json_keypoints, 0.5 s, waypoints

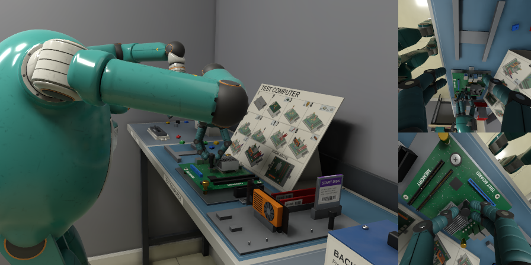R 426 -75 927, 1 -1 -100, -74 68 -1, 21, tips 0 -20 146, 12 18 147, -12 18 147. L 407 166 1013, 0 -38 -93, 100 0 0, 68, tips 0 43 145, 12 -42 147, -12 -42 147. Base. Camera 45 -966 1223, 35 91 -23, 94 -35 2
{"right": {"points": [425.5, -74.3, 1046.9, 441.4, -88.7, 927.1, 411.6, -61.3, 926.7], "thumb": [0.0, -19.7, 145.8], "index": [11.5, 17.7, 147.0], "middle": [-11.5, 18.2, 146.7]}, "left": {"points": [407.4, 211.9, 1123.5, 451.2, 166.2, 1012.5, 363.4, 166.5, 1012.5], "thumb": [0.0, 43.2, 145.3], "index": [11.5, -41.6, 146.6], "middle": [-11.5, -41.8, 146.5]}, "base": [0.0, 0.0, 0.000]}

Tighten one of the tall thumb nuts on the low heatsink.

{"right": {"points": [426.8, -72.1, 1047.3, 447.4, -66.5, 927.4, 407.6, -78.8, 927.2], "thumb": [0.0, -20.3, 145.8], "index": [11.5, 18.4, 147.0], "middle": [-11.5, 19.2, 146.7]}, "left": {"points": [407.5, 211.7, 1123.5, 451.5, 166.0, 1012.5, 363.3, 166.3, 1012.4], "thumb": [0.0, 43.4, 145.3], "middle": [-11.5, -42.6, 146.5]}}
